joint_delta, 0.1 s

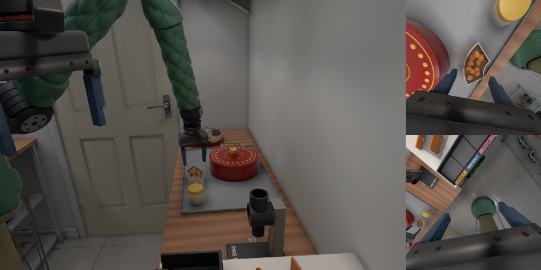R joints 113 22 -85 104 -66 97 -96, 637 79 1306, 0 0 -100, 0 -100 0, 110. L joints 139 20 129 125 58 24 -144, 396 678 939, 0 0 -100, -62 -78 0, 72. Torso joints 688. Base. Camera 983 -77 1411, -54 76 -35, 83 56 -5

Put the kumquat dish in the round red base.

R500499500500500500500500 L500500509504515491488500 B500500500
